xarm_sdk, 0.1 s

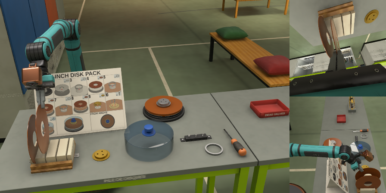R 821 162 232, 54 18 -82, -31 95 0, 1. Base. Camera 1765 792 814, -86 -18 -47, -19 98 -3
arm.set_servo_cartesian([820.7, 161.9, 232.1, 179.9, 34.4, -162.0])
arm.set_gripper_position(9)
base.move(0.0, 0.0, 0.0)

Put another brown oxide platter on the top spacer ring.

arm.set_servo_cartesian([820.5, 161.9, 280.4, 180.0, 34.7, -162.0])
arm.set_gripper_position(0)
